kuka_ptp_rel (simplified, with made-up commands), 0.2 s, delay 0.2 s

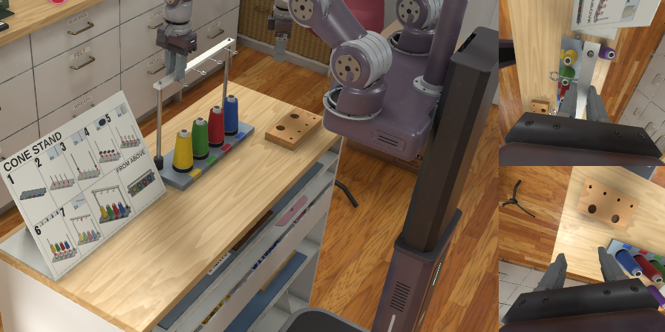R joints 13 42 31 77 0 29 -43, 486 -289 202, 1 0 -100, -50 87 -1, 60. L joints -6 56 6 69 0 49 -84, 577 131 274, 0 0 -100, 100 0 0, 21. Torso joints 971. Base. Camera -371 1495 1188, 37 -72 -59, -85 -51 9

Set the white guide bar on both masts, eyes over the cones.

L: PTP_REL {A1 -0.12, A2 -0.05, A3 0.07, A4 0.10, A5 -0.24, A6 -0.03, A7 0.28}
L: GRIP(40.2)
